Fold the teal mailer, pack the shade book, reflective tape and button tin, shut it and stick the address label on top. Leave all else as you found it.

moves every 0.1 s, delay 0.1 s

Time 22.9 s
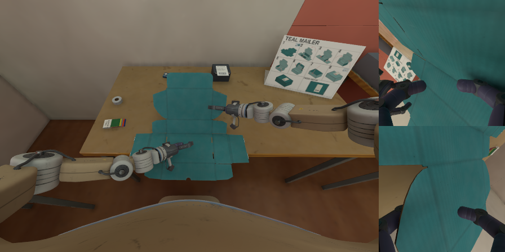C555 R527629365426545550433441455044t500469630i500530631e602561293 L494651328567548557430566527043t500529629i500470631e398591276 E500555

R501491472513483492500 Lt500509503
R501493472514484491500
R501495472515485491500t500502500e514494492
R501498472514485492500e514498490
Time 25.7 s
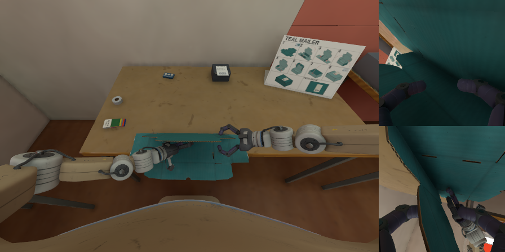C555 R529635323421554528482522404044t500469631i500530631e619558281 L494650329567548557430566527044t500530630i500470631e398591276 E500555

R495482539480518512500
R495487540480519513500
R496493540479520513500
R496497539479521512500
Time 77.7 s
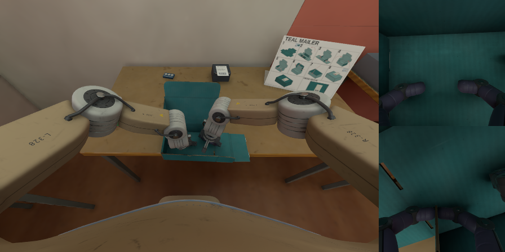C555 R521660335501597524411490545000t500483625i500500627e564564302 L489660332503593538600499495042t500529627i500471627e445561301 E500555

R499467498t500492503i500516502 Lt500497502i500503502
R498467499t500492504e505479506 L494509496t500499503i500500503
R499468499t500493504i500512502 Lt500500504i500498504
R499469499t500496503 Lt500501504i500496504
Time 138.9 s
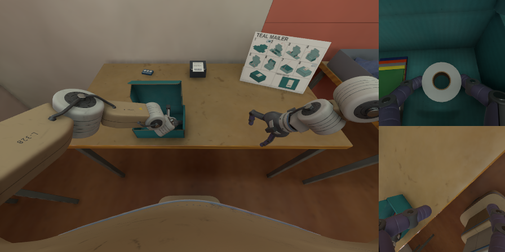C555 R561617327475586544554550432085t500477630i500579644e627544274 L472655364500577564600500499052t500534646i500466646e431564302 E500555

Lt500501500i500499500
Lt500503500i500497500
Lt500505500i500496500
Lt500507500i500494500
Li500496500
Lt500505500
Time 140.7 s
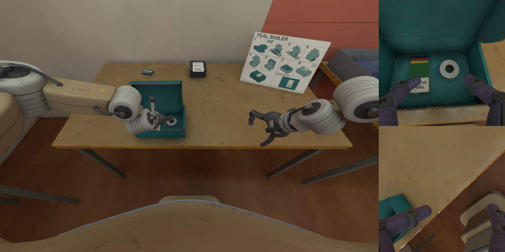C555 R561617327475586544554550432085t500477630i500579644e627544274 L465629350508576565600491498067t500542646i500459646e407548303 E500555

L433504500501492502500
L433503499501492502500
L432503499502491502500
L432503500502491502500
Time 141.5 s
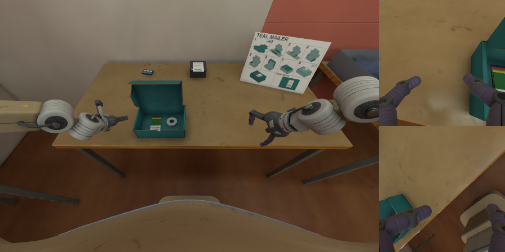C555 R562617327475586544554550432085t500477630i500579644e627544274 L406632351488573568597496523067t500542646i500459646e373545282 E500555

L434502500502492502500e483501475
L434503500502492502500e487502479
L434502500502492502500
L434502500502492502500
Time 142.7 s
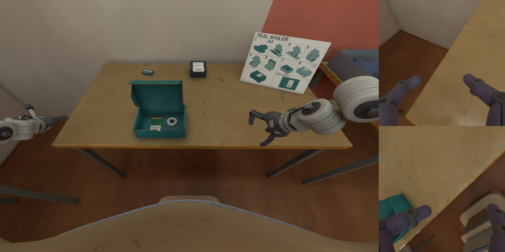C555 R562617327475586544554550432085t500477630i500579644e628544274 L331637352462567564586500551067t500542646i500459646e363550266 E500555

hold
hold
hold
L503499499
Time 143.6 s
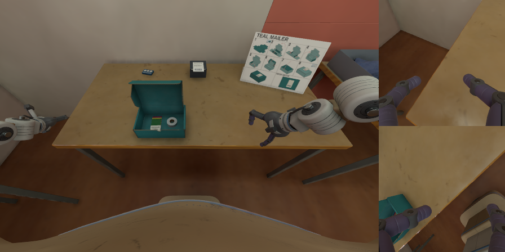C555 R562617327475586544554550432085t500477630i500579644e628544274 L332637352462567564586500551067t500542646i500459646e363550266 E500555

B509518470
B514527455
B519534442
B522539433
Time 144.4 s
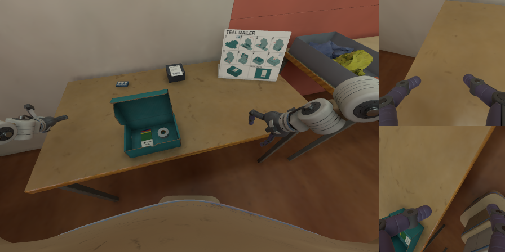C555 R562617327475586544554550432085t500477630i500579644e628544274 L332637352462567564586500551067t500542646i500459646e363550266 E500555

B515529452
B511521465
B506511481
B502507489
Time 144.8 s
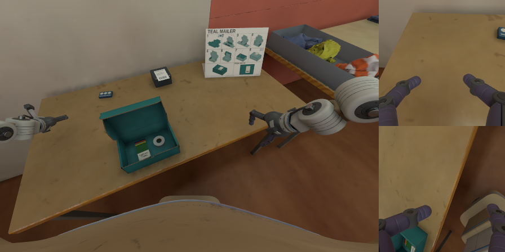C555 R562617327475586544554550432085t500477630i500579644e628544272 L332637352462567564586500551067t500542646i500459646e363550267 E500555

B500513482
B500523467
B501534451
B501541440
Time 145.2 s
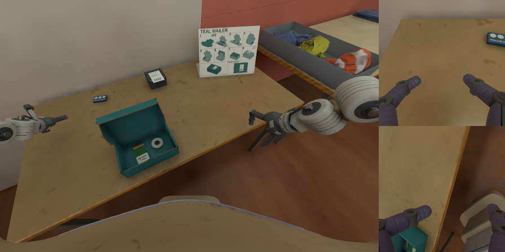C555 R561617327475586544554550432085t500477630i500579644e625544272 L331636352462567564586500551067t500542646i500459646e360550268 E500555

B502548430
B503550426
B503549428
B502548431
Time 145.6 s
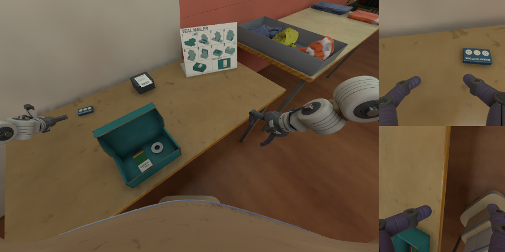C555 R562617327475586544554550432085t500477630i500579644e628544274 L332637352462567564586500551067t500542646i500459646e363550267 E500555

B501541441
B501533453
B501521469
B500511484
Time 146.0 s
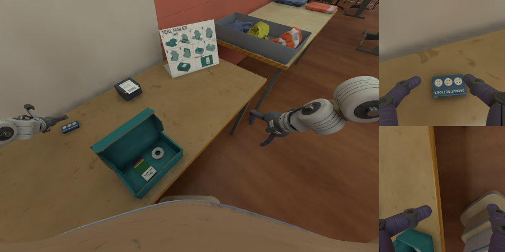C555 R562617327475586544554550432085t500477630i500579644e629544274 L332638352462567564586500551067t500542646i500459646e364550266 E500555

hold
hold
hold
hold
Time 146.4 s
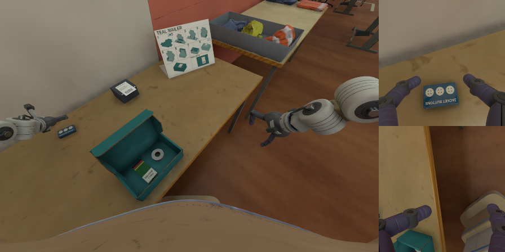C555 R562617327475586544554550432085t500477630i500579644e628544274 L332637352462567564586500551067t500542646i500459646e363550266 E500555

hold
hold
hold
L502496497500497500500t500505500i500495500
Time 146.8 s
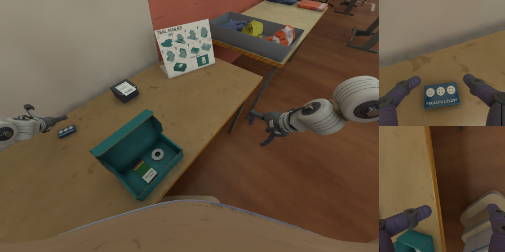C555 R562617327475586544554550432085t500477630i500579644e628544274 L332637352462567564586500551067t500542646i500459646e363550266 E500555

L503495495500494500500t500515500i500485500
L502495496500495500500
hold
Li500496500
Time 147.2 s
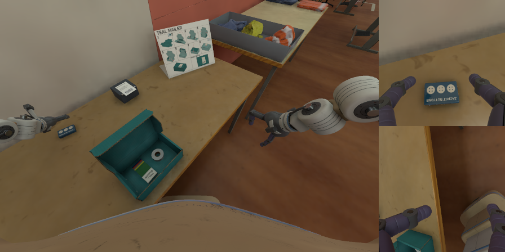C555 R562617327475586544554550432085t500477630i500579644e628544274 L332636351459567562583500556090t500554646i500448647e363549266 E500555

hold
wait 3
L500498498
hold
hold
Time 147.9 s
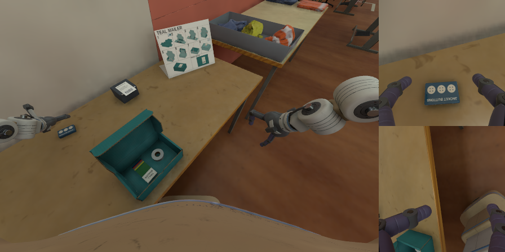C555 R562617327475586544554550432085t500477630i500579644e628544274 L332636351458567561583500556097t500557646i500444647e363549266 E500555

hold
L500511497501499500500t500495500i500504500
L499523494501498500500t500490500i500511501
L499529494500498500500t500495500i500504500
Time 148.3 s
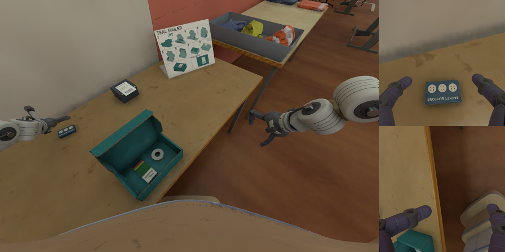C555 R562617327475586544554550432085t500477630i500579644e627544274 L331640350458567561582500557092t500554646i500445647e363550266 E500555

L499528494t500493500i500510500
L500525496500499501500t500504500i500497500
L500521497i500496500
L501516498
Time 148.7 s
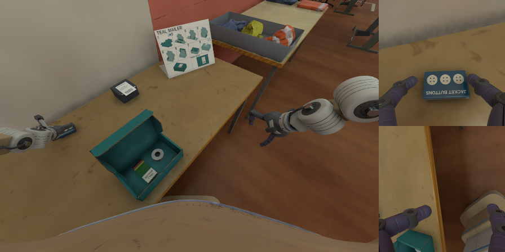C555 R562617327475586544554550432085t500477630i500579644e628544274 L331652348456567560581500558082t500550646i500451647e367559270 E500555

L501511498
L501506498
hold
hold
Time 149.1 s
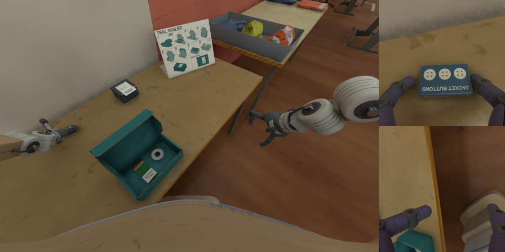C555 R562617327475586544554550432085t500477630i500579644e627544274 L331656348456567560581500559090t500553646i500447647e370564272 E500555

hold
Lt500492500i500504500
hold
Lt500494500i500504500
Lt500499500i500504500
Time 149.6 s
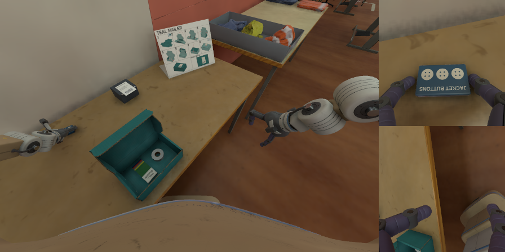C555 R562617327475586544554550432085t500477630i500579644e628544274 L331656348456567560581500559082t500548646i500450647e371564272 E500555

Li500504500
Li500505500
Lt500501500i500503500
Lt500495500i500510500
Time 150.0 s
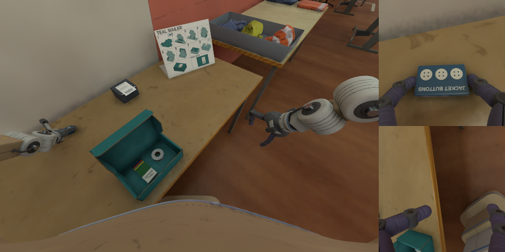C555 R562617327475586544554550432085t500477630i500579644e628544274 L331656348456567560581500559078t500547646i500453647e371564272 E500555

Lt500488500i500517499
Lt500486499i500519498
Lt500484498i500521497
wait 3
L501488499
L501477499
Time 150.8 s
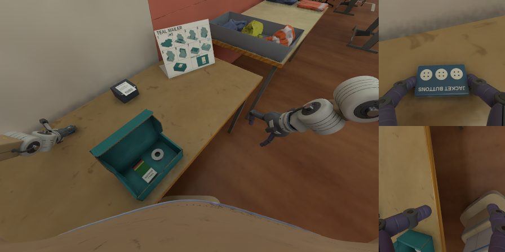C555 R562617327475586544554550432085t500477630i500579644e628544274 L331656348456567560581500558075t500545646i500454647e371564272 E500555

L501465499
L504457499500501499500
L518457499499504496500
L536463499498508493500
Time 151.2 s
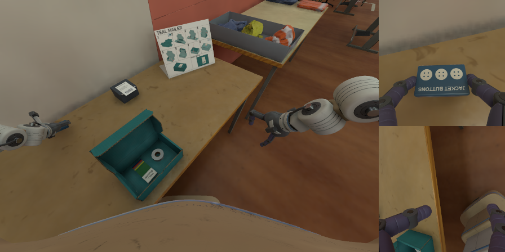C555 R562617327475586544554550432085t500477630i500579644e628544274 L332642348457567561582500558075t500545646i500454647e364554267 E500555

L551474499496511490500
L560483499495513488500
L564488499495513487500
L565490498496513487500
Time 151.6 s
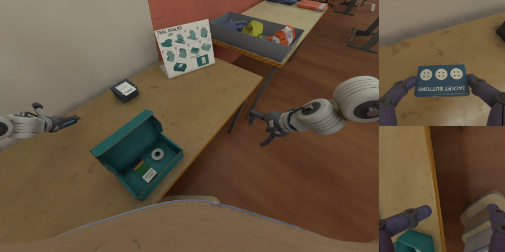C555 R562617327475586544554550432085t500477630i500579644e627544274 L353633348477575562589491545075t500545646i500454647e360546261 E500555

L566490498496514487500e502492507
L566490498495514487500
L564489499495514487500
L562490499495514488500
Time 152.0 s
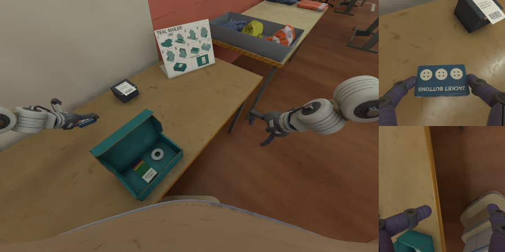C555 R562617327475586544554550432085t500477630i500579644e627544274 L377630347499580560593479531075t500545646i500454647e360542262 E500555

L556491499496512489500
L544493498497509491500
L526495498498506494500
hold
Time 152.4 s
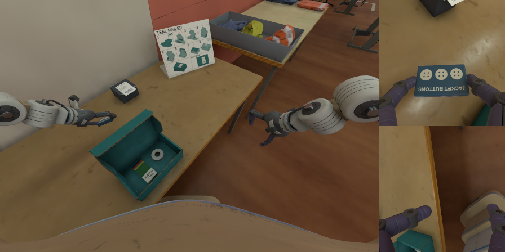C555 R562617327475586544554550432085t500477630i500579644e627544274 L401627347522582553592465516075t500545646i500454647e362542266 E500555

hold
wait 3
L500499499
hold
hold
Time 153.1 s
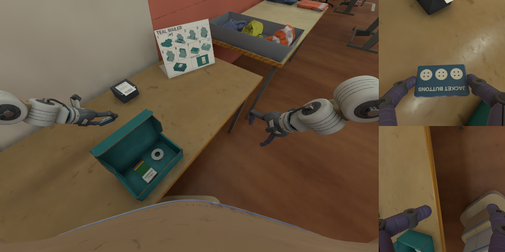C555 R562617327475586544554550432085t500477630i500579644e627544274 L402627347523582552592464515075t500545646i500454647e362542267 E500555

hold
B500499503
B500495513
B501489528
B501482542
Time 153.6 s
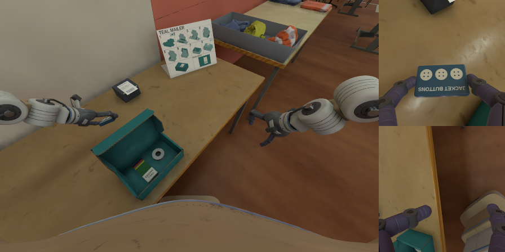C555 R562617327475586544554550432085t500477630i500579644e628544273 L402627347523582552592464515075t500545646i500454647e362542268 E500555

B501477555
B502473564
B503470573
B503469575
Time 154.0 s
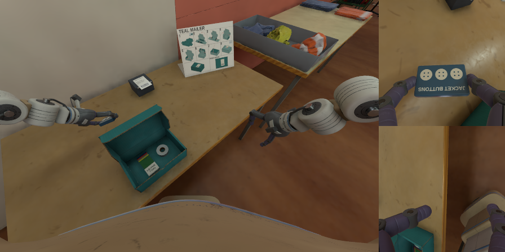C555 R562617327475586544554550432085t500477630i500579644e628544274 L402627347523582553592464515075t500545646i500454647e362542267 E500555

B503468577
B502470573
B502472567
B502476557
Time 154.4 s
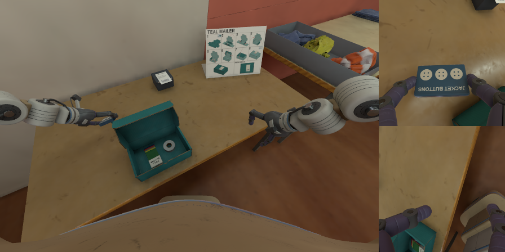C555 R562617327475586544554550432085t500477630i500579644e627544271 L402627347523582552592464515075t500545646i500454647e361542270 E500555

B502480548
L500499500 B501486533
B500492518
B499496510
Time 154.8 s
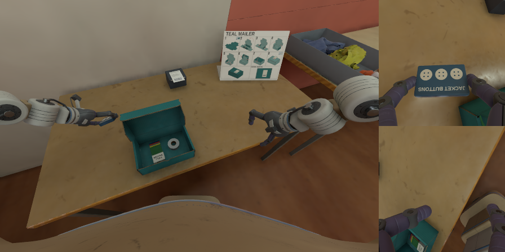C555 R561617327475586544554550432085t500477630i500579644e627544274 L402627347523582553592464515075t500545646i500454647e362542267 E500555

B497495515
B494489529
B491483543
B489478556
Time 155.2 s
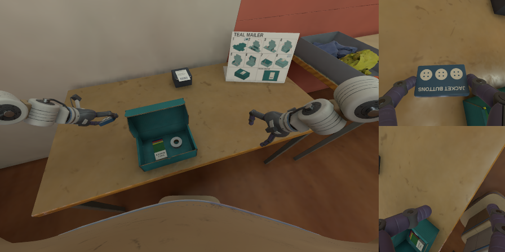C555 R562617326475586544554550432085t500477630i500579644e628544272 L402627347524582552592464515075t500545646i500454647e363542269 E500555

B487475565
B486471574
B486470577
B486470577
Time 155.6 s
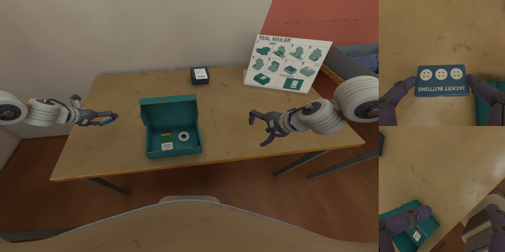C555 R562617327475586544554550432085t500477630i500579644e627544271 L402627347523582553592464515075t500545646i500454647e362542272 E500555

B486472572
B488475563
B490479554
B492484542
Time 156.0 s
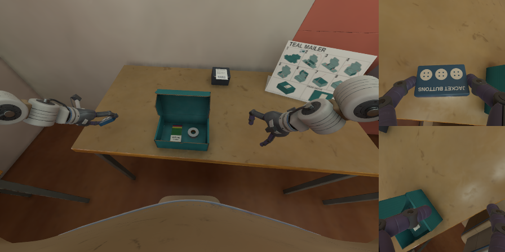C555 R562617327475586544554550432085t500477630i500579644e627544274 L402627347523582553592464515075t500545646i500454647e362542268 E500555

B494490526
B497495512
hold
hold
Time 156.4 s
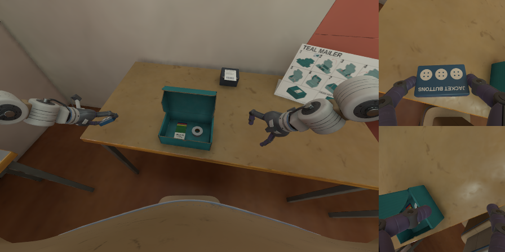C555 R562617327475586544554550432085t500477630i500579644e627544274 L402627347523582553592464515075t500545646i500454647e362542268 E500555

hold
hold
L504498498
L519499496502502502500
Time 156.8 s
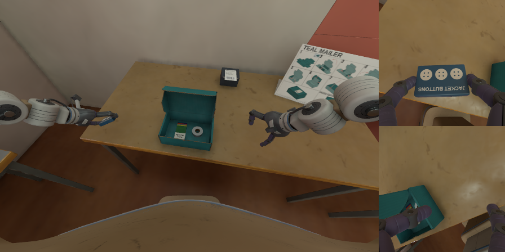C555 R562617327475586544554550432085t500477630i500579644e627544274 L402627347523582552592464515075t500545646i500454647e362542267 E500555

L537499494505504504500
L552499493507505505500
L562499491507506505500
L565499491508507506500
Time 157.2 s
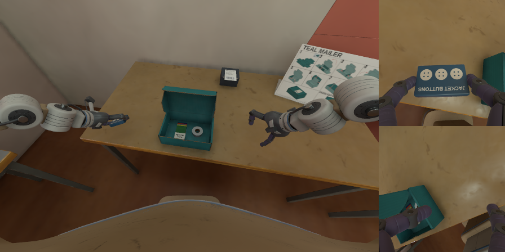C555 R562617327475586544554550432085t500477630i500579644e627544274 L418627345522579557595468508075t500545646i500454647e365543271 E500555

L565500491508507506500e532509538
L566500490508507506500
L565499490508506506500
L564500490508506506500
